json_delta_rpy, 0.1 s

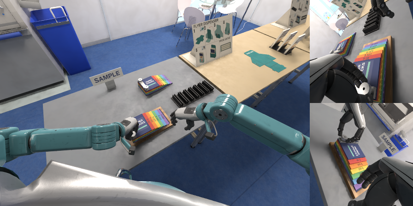R 393 -40 118, 0 0 -100, 32 95 0, 39, tips 15 20 124, 21 74 126, 4 74 125. L 323 168 82, 0 -1 -100, -99 11 0, 24, tips 15 -27 124, 22 -65 126, 5 -66 125. Base. Camera 104 16 636, 60 13 -79, 21 -98 0

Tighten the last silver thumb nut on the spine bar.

{"left": {"position": {"x": -0.5, "y": -0.1, "z": 0.3}, "rotation": {"roll": -0.2, "pitch": 0.0, "yaw": 5.1}, "grip": 0.18}}
